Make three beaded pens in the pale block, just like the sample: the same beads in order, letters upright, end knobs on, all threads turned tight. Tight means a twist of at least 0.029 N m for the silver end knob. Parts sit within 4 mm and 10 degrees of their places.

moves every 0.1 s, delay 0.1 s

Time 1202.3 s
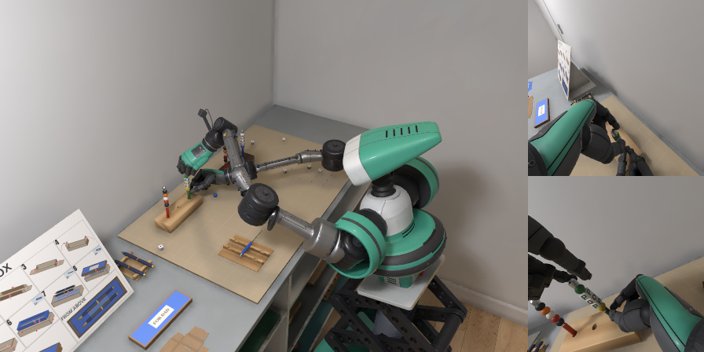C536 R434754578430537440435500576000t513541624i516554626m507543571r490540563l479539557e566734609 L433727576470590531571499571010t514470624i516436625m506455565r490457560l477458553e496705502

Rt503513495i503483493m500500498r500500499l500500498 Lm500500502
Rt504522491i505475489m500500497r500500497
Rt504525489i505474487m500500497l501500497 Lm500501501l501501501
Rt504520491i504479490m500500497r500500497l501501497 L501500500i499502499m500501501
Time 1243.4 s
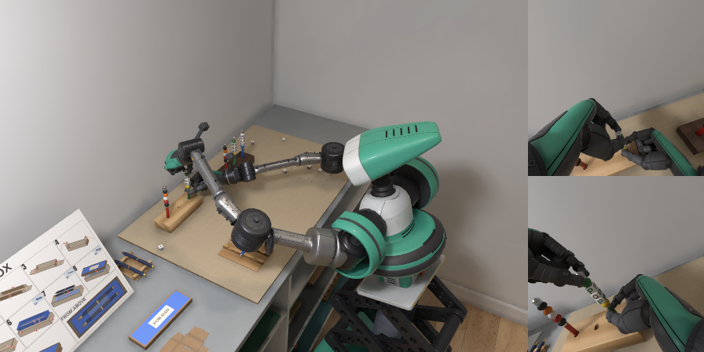C536 R433754577429537439435500576000t518537624i519556625m506545563r490543556l478542551e566736608 L432728577519592536589500454001t516465624i516444626m507455563r490458556l478458551e491714483

hold
hold
hold
L500499500500497500500t500496499i501504499
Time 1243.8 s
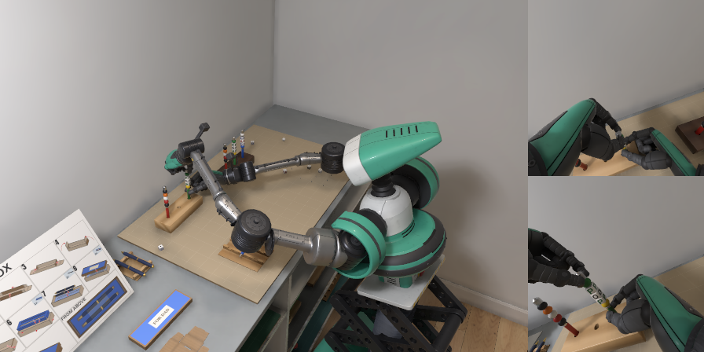C536 R433754577429537439435500576000t518537624i519556625m506545563r490543556l478542551e566736608 L432728576518591536589500454001t516465624i516444626m507455563r490458556l478458551e491714482

L501499499500491500500t500501500i500501500
L503499499500478500500i500499500
L504499499499464499500t500502500i500499500
L504500500499455500500t500502500i499498500e507479512
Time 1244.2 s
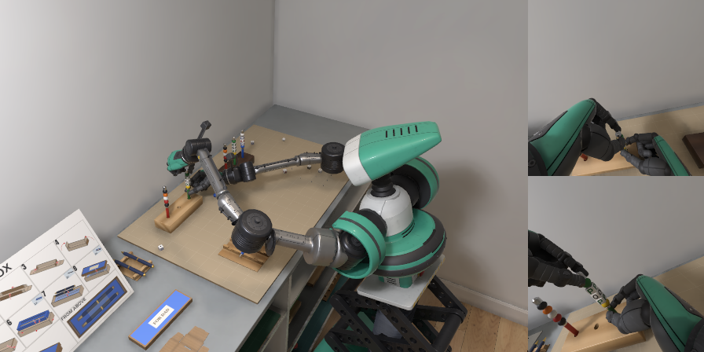C536 R433754577429537439435500576000t518537624i519556625m506545563r490543556l478542551e566736608 L432728576510591540597500477003t515467624i516442626m507455563r490458556l478458551e491713481

L504500501499451500500t500503500i499497500
L504500501499449500500t500503500i499494499m500501504r500500503l501502502
Rt503518494 L503500502499450501500r500501504l500501503
L503500502499457501500m500501508r501503505l501502506e512490554
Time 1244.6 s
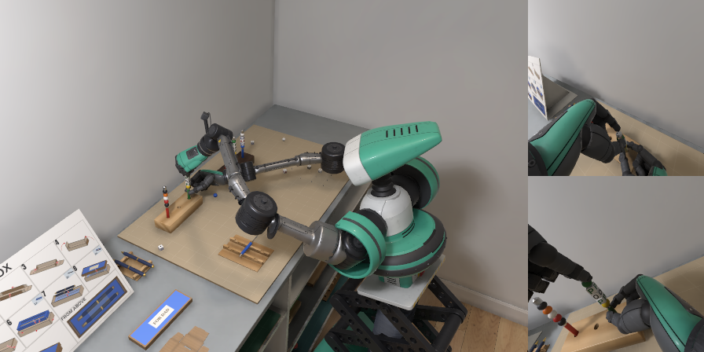C536 R433754577429537439435500576000t518537624i519556625m506545563r490543556l478542551e566736608 L432728576481591536588499548008t515470624i515438625m507456565r490458558l478459552e494705491

L503500502499467500500r500501506l500501503
L502499501499481500500m499499504
Lm499500502r500499503l501501503
Lm500500502r500500502l501501503
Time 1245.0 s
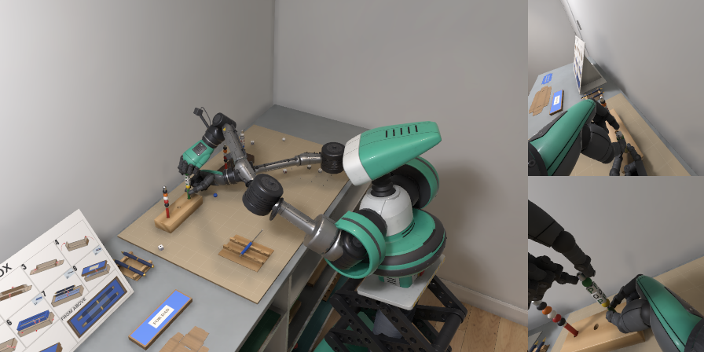C536 R433754577429537439435500576000t518537625i519556625m506545563r490543556l478542551e566736608 L433728577468591526562500579010t515471624i515435625m506456571r490460564l478460556e499703508

Lm500500502r500500502
Lt500498500i500502500m500500502l500500502
Lt500496500i501504500
hold
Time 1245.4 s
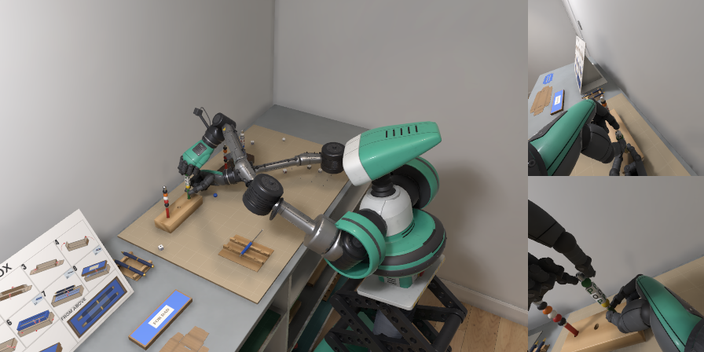C536 R433754577429537439435500576000t518537625i519556625m506545563r490543556l478542551e566736608 L433728577468591525562500579009t515470624i515436625m506457573r490460566l479461559e499703509

Lt499496500i500504500
L500499499500501500500t500497500i500504500
L500499500500502500500t500497500i500504500
L501499500500504500500t500496500i500504500
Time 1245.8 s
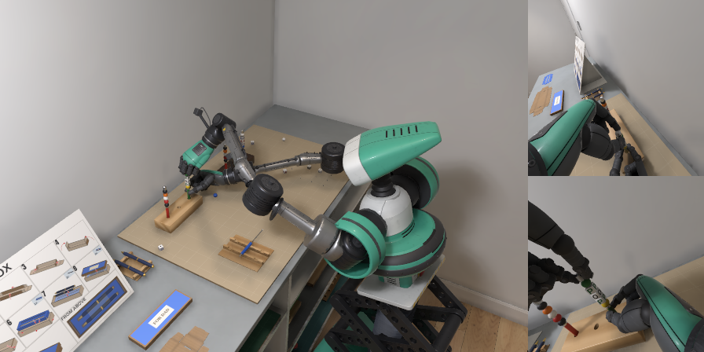C536 R433754577429537439435500576000t518537625i519556625m506545563r490543556l478542551e566736608 L432728576468591525563500578002t515466624i516441625m506457574r490460566l479461560e499703509

L501500499500511500500t500499500i500502500
L499500498500520500500t501495498i501505498m500500499r500500498l500500498
L498499497500530500500t501492497i502508497m500500497r500500497l501500497
L498499498500537499500i501507497e492505457
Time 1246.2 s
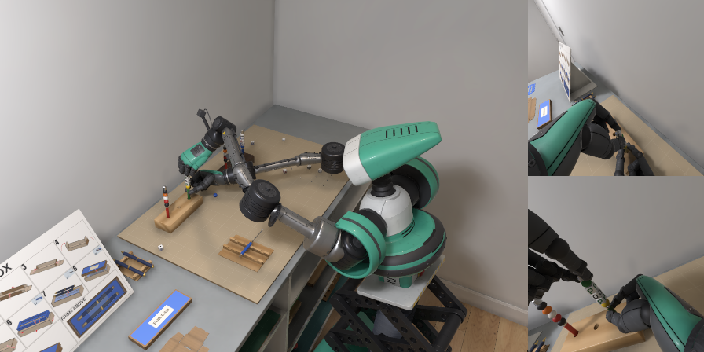C536 R433754577429537439435500576000t518537625i519556625m506545563r490543556l478542551e566736608 L432728576475592531579501562001t515465624i516442625m506457574r490460565l479461559e497703502

L498499498501536499500t500491498i501508498m500500497r500500497l501499497
L499499499501531500500m500500497r500500497
L500498500501519500500m500500497l500500498
L500499500m500500497r500500497l500500498
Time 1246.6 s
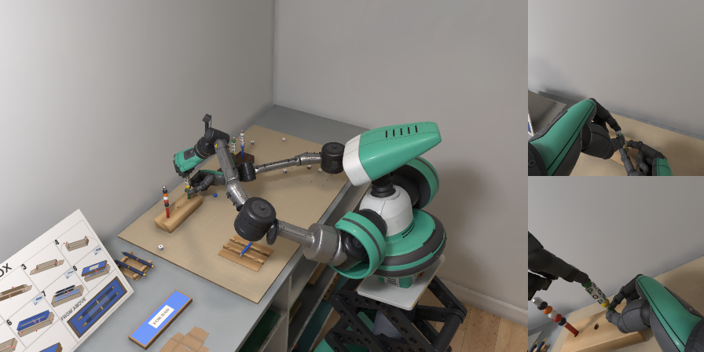C536 R433754577429537439435500576000t518537625i519556625m506545563r490543556l478542551e566736608 L432728576491592539598500521000t515464624i516442625m506456570r490460562l479460556e494707486

hold
Lm500500497r500499497l500499498
L500499499500503500500
L499499500500519500500
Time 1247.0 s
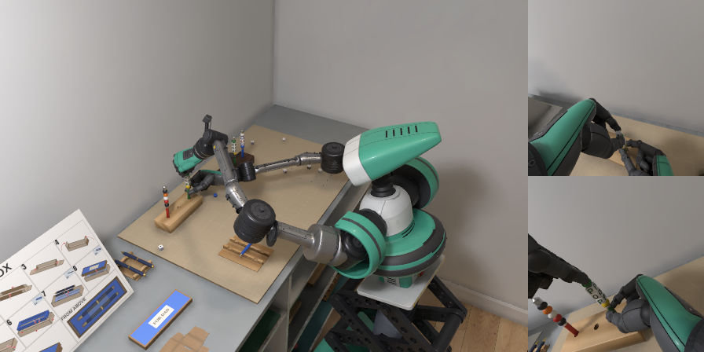C536 R433754577429537439435500576000t518537625i519556625m506545563r490543556l478542551e566736608 L432728576494592540599500515000t515464624i516442626m506456567r490459559l479460553e493707485

L497499500500537500500t502492497m500500497r500499498l500499498e496512486
L496499500501545500500
L497498500502543500500
L498499501501527500500m500499499r499499499l500499499
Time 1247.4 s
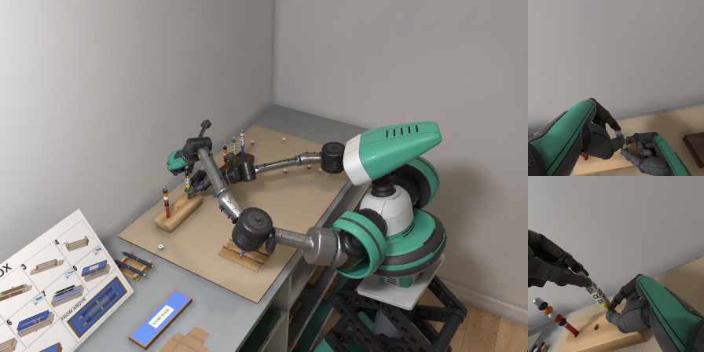C536 R433754577429537440435500576000t518537625i519556625m506545563r490543556l478542551e566736608 L432728576515592537593500463000t515464624i516442626m506456564r490458557l478459551e492712482

L499499501501510500500
hold
hold
L501499499500496500500t501494498i501506498
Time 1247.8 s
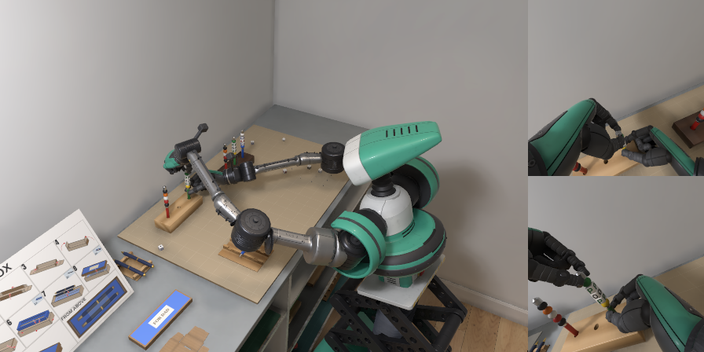C536 R433754577429537439435500576000t519537625i519556625m506545563r490543556l478542551e566736608 L432728576521591535585500448001t515464624i516442626m507455563r490458556l478458551e491715484

L501499500500491500500t500498499i500502499
L502499500500477500500t500501500i500499500
L504499499499462500500i500498500e506485495
L505499499499452500500t501502500i500498500e508478507
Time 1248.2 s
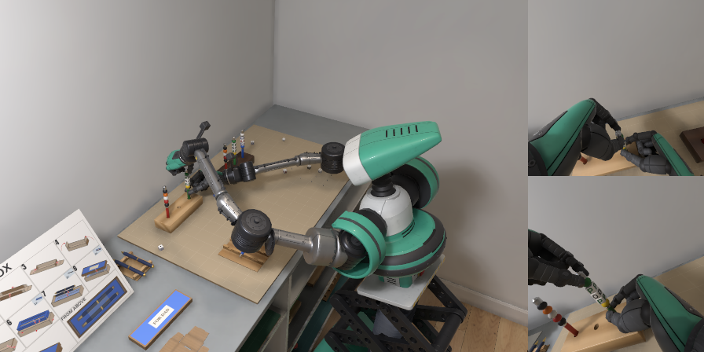C536 R433754577429537439435500576000t519537625i519556625m506545563r490543556l478542551e566736608 L432728576512591539596500471003t514466624i516441626m507455563r489458556l478458551e491713482

L505500500499448500500t501503500i500498500e508477524
L504500501499446501500t500505500i499495500m500500502r500501502l500501501e509479541
L503501502499447501500t500503500i499496500m500499504r501503503l501503503e511484555
L503500502499455501500m500501504r500502506l501502505
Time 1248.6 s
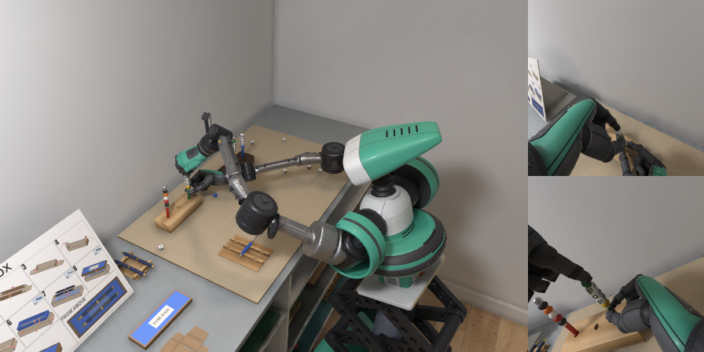C536 R433754577429537439435500576000t518537625i519556625m506545563r490543556l478542551e566736608 L432728576481591537589500547008t515469624i516438626m507455564r490458557l478458551e495704490

L503500502499465500500m500501507r500501504l501501503
L502500501499480500500r500500503l500499504
Lm500499504r500500502l500501504
L500500499499499500500m500500502r500500502
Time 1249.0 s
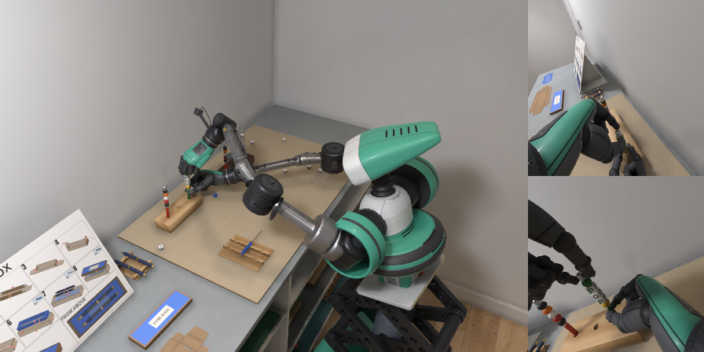C536 R433754577429537439435500576000t518537625i519556625m506545563r490543556l478542551e566736608 L433728577467591525562500579009t515470624i515436626m507456571r490460562l478460556e499703509

Lm500500502r500500502l501501503
Lm499501503r500500502
Lt500498501i500504500r500500502
L501499499t500496501i501506500r500500502
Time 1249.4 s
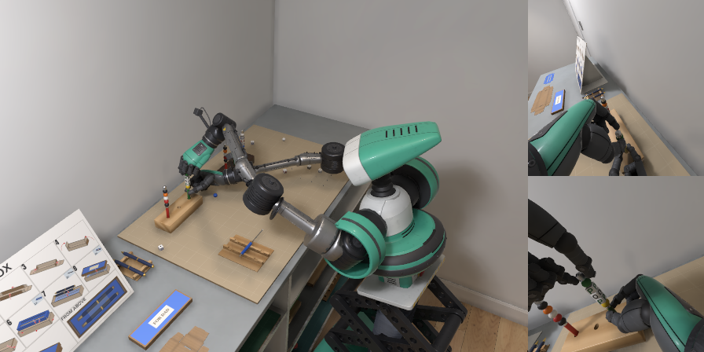C536 R433754577429537439435500576000t518537625i519556625m506545563r490543556l478542551e566736608 L433728577468591525561500579009t515470624i515436626m506457574r490460565l479461560e499703509

L500499498500501499500t500496500i501506500
L500499499500502499500t500494500i501506500
L500500499500504500500t500494500i501506500
L500499499500512500500t500498499i500503499
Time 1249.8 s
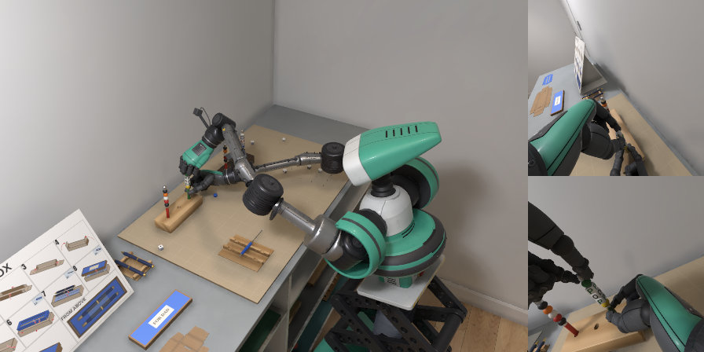C536 R433754577429537439435500576000t518537625i519556625m506545563r490543556l478542551e566736608 L433728576469592525563500578002t515466625i516442626m506457574r490460566l479461560e499703509

L499499499501522500500t501495497i501507497m500500499r500500499l500500499
L498499498501533500500t501490496i502510496m501500497r500500497l500500497e491501457
L498499497501541499500t501487496i502511496l501500497
L498499498501546499500m500500497r500500497
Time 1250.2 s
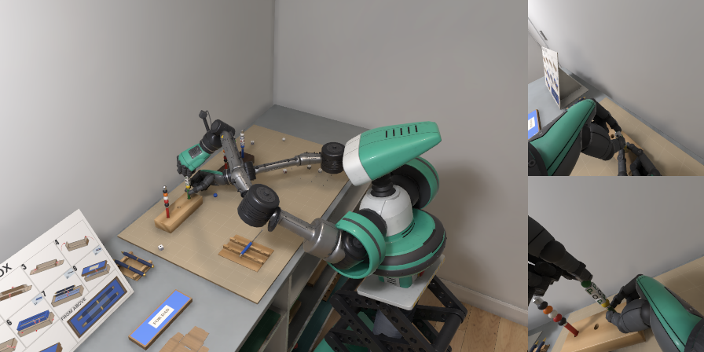C536 R433754577429537439435500576000t518537625i519556625m506545563r490543556l478542551e566736608 L432728576481592535588500548000t515465624i517444625m506457573r490460564l479461558e496703497

L498499499501548500500t501489497m500500497r500500497l501499497
L497499500501548500500m500500497e494516477
L496498500501547500500t502491497i501510496m500500497r500500497
L497497501502542500500m500500497r500500497l500500498
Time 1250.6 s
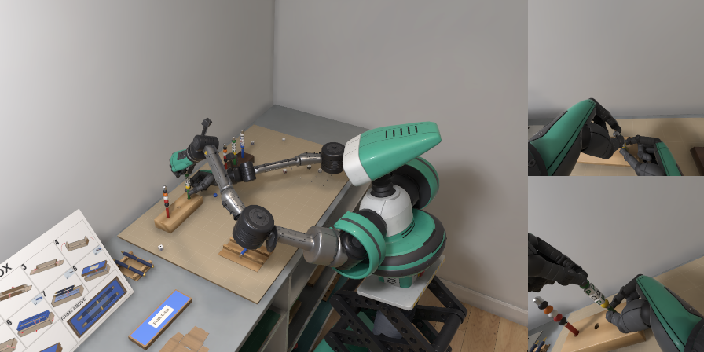C536 R433754577429537439435500576000t518537625i519556625m506545563r490543556l478542551e566736608 L432728576509592538598499479000t515463624i517444625m506456569r490460561l479460555e492710482

L497498501502534500500
L499498501502520500500m500500497r500499497l500500498
L500498500501507500500
Lt500497499i501503499m500500497l500499498
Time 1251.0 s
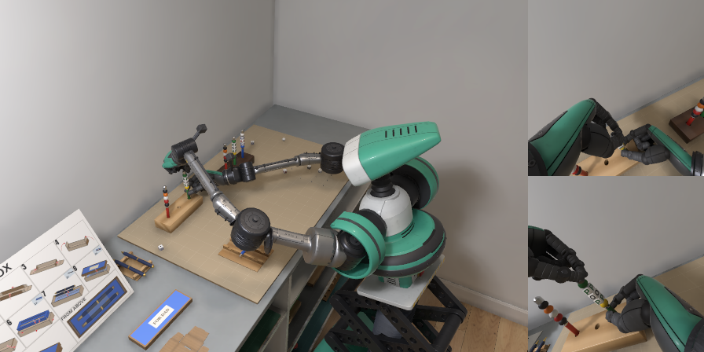C536 R433754577430537439435500576000t519536625i519556625m506545563r490543556l478542551e566736608 L432728576524591533581500442000t516459622i517450623m506456566r490460558l479460553e491715485

Lt499500500i500499501m500499498r499498499l500499499
Lt499508502i498489503m500500506r500501507l500501505
Lt499511502i498486502r500501507
L500500500499500500500i498488501
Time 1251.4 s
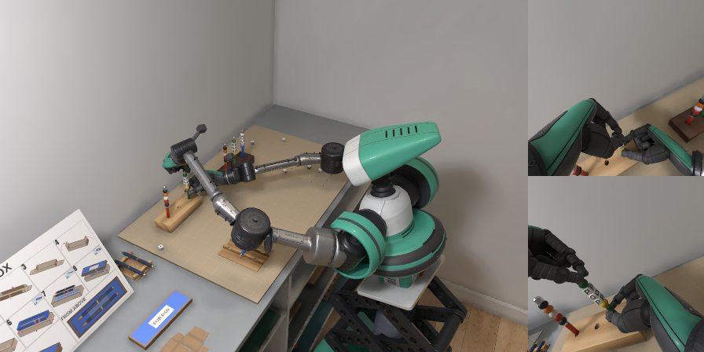C536 R433754577429537439435500576000t519537625i519556625m506545563r490543556l478542551e566736607 L432728576524591533581500442000t516463624i516444625m507456567r490460560l479460554e491715485

Li499493500r500500502
Lt500502500i500498500m500500502r500500502l500500502
Lm500500502
Li500501500m500500502r500500502
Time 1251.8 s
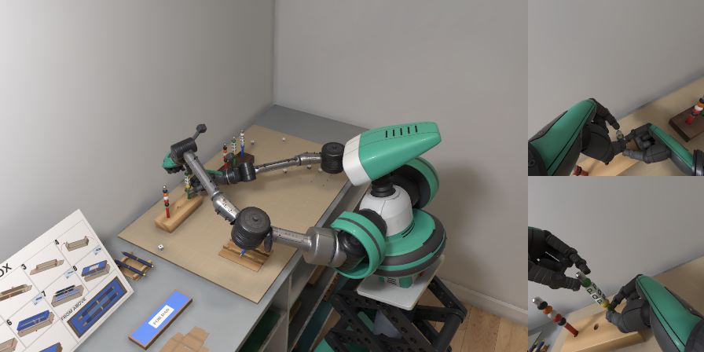C536 R433754577429537439435500576000t518537625i519556625m506545563r490543556l478542551e566736608 L432728576524592532581499442010t515470625i515435625m507456572r490460565l478461558e491715486

L501499500501497500500m500500502l501500501
L502499499501490500500
L503500498500475500500
L504500499499460500500e506484490
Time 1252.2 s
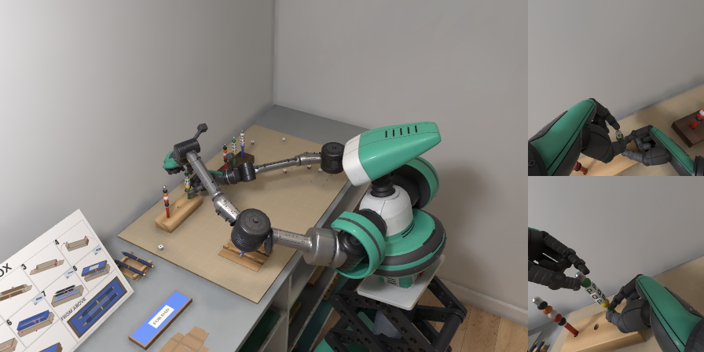C536 R433754577429537439435500576000t518537625i519556625m506545563r490543556l478542551e566736608 L432728576520591536588499452009t515470624i515436625m507456574r490460566l479461559e491715484

L505500500499452500500e508478502
L505500501499448500500e508477520
L504501502499445500500e509478538
L503500502498445501500e511482554
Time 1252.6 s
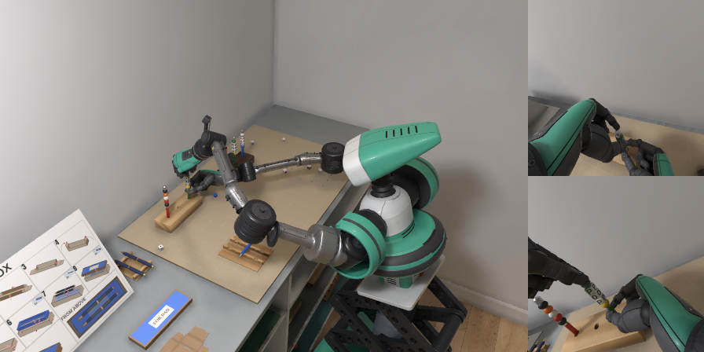C536 R433754577429537439435500576000t518537625i519556625m506545563r490543556l478542551e566737608 L432728576492591540597499523009t515470625i515436625m507456574r490460566l479461559e494707484

L503499502498452501500
L503499503499462501500
L503500502499477500500
L502501500
